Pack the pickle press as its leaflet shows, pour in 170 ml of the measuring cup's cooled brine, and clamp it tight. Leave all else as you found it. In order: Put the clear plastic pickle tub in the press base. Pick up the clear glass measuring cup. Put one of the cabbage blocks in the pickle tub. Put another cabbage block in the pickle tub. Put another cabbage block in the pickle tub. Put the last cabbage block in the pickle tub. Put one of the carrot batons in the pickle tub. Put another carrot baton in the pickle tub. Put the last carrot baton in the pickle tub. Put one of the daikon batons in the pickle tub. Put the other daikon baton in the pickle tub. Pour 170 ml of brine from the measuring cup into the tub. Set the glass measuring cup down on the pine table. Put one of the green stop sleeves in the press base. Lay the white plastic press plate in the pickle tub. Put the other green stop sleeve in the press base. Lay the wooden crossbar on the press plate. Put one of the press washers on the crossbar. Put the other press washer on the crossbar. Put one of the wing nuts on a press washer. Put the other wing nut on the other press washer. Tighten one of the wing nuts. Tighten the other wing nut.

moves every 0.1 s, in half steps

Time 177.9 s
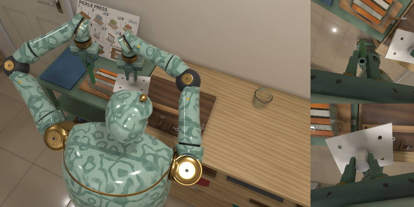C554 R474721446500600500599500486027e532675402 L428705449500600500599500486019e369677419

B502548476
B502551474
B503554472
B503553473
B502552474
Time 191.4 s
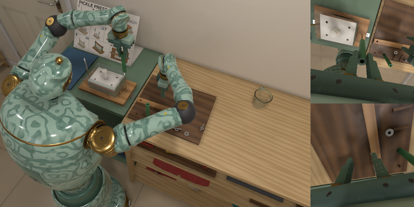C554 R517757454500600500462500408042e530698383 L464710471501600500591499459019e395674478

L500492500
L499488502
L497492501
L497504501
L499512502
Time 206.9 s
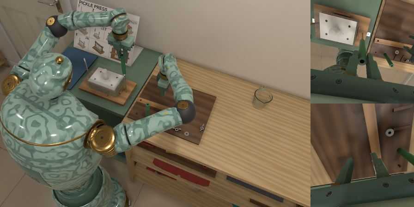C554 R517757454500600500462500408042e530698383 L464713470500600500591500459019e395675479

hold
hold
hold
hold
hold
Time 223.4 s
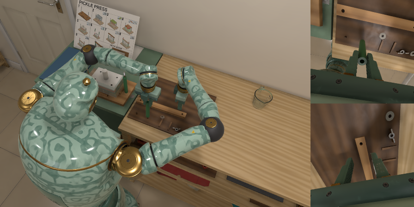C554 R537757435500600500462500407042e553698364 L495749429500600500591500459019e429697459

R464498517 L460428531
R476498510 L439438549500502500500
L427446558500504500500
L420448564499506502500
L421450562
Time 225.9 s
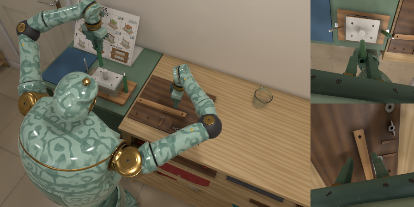C554 R532757437500600500462500407042e552698368 L435706477500600500586500449019e367674468

hold
hold
hold
hold
hold
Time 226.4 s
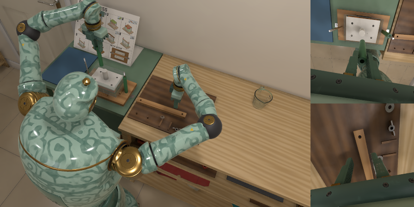C554 R532757437500600500462500407042e552698368 L435706477500600500586500449019e367674468

hold
hold
hold
hold
hold
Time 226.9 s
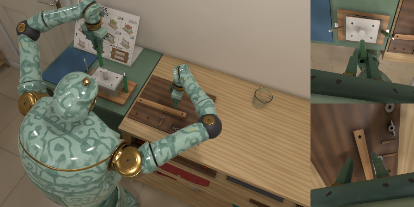C554 R532757437500600500462500407042e552698368 L435706477500600500586500449019e367674468

hold
hold
hold
hold
hold
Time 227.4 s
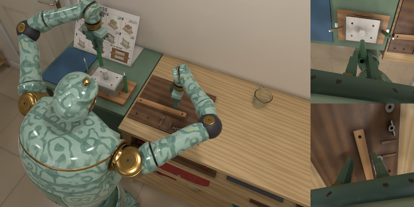C554 R532757437500600500462500407042e552698368 L435706477500600500586500449019e367674468

hold
R495522502
R489546503
R485566503
R482574504
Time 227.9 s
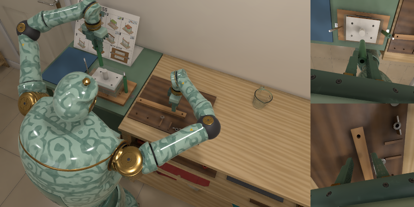C554 R530768438500600500462500407042e552703369 L435706477500600500586500449019e367674468

R487564502
R496546500
R499530497
R498520499
R498510499
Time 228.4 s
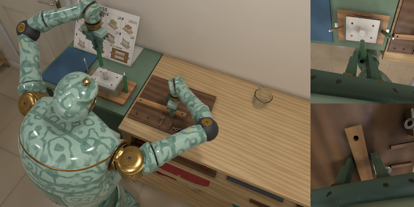C554 R529778438500600500462500407042e552710371 L435706477500600500586500449019e367674468

hold
hold
hold
hold
hold
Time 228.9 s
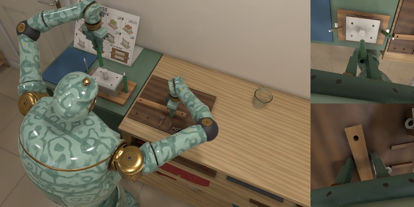C554 R529778438500600500462500407042e552710371 L435706477500600500586500449019e367674468

hold
hold
hold
hold
hold
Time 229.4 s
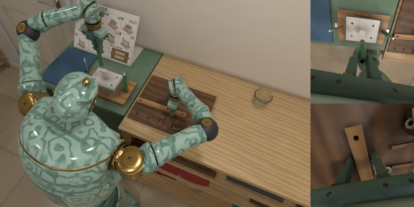C554 R529778438500600500462500407042e552710371 L435706477500600500586500449019e367674468

hold
R500500500500500500460
R500500500500500500460
R498500499500500500460
R499500497500500500490
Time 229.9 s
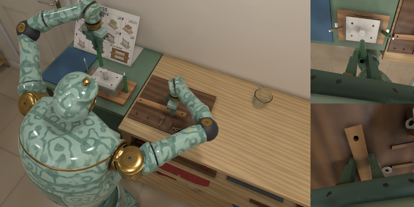C554 R529778438500600500462500407029e552710371 L435706477500600500586500449019e367674468

R499498497500500500490
R501480498500500500490 L498498499
R500454500 L497498501
R491430504500502500500 L496496500
R478416506500506500500
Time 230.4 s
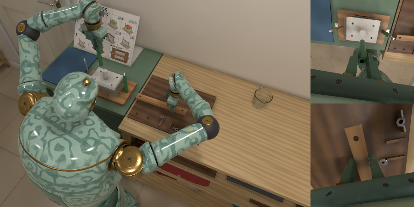C554 R528768439500600500461500408029e552706371 L435705478500600500586500449019e367674468

R467406510500508500500 L498498499
R461408513500510500500
R457408516500510500500
R457410516500510500500
R457412516500510500500
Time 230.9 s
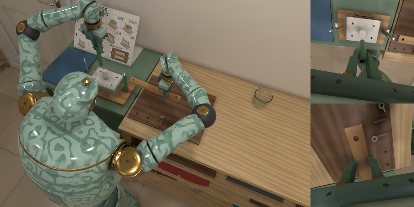C554 R517743443500600500453500412029e546693375 L435706478500600500586500449019e367674468

R458414514500510500500
R467428511500508500500
R476450507
R487472502499502502500
hold
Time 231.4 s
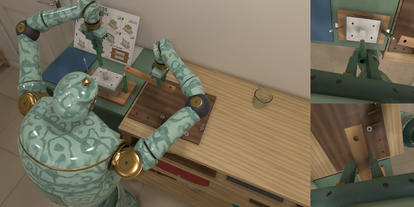C554 R511730445500600500449500414029e540684380 L435706478500600500586500449019e367674468

R500498500
hold
hold
hold
hold
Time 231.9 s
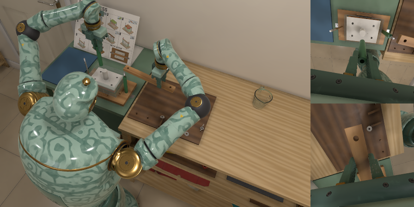C554 R511730445500600500449500414029e540684380 L435706478500600500586500449019e367674468

hold
L501500498
hold
hold
hold
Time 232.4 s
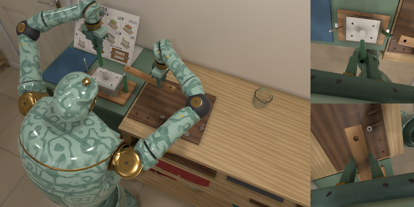C554 R511730445500600500449500414029e540684380 L435706478500600500586500449019e367674468

hold
hold
hold
hold
hold
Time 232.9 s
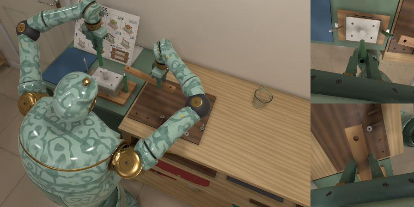C554 R511730445500600500449500414029e540684380 L435706478500600500586500449019e367674468

hold
hold
hold
hold
hold
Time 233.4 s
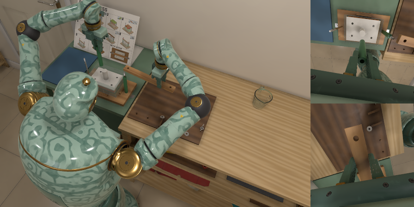C554 R511730445500600500449500414029e540684380 L435706478500600500586500449019e367674468

hold
hold
B503508508
B507522522
B510533533
